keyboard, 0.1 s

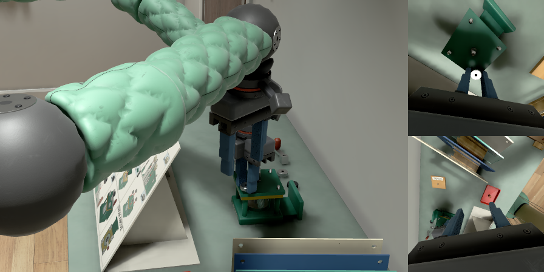R 73 533 937, 0 100 0, -72 0 -70, 58. L 105 746 1212, 0 100 0, 59 0 -81, 23. Camera 845, 1 46 89, 100 -2 0

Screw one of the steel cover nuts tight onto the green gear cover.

L> e11 x6
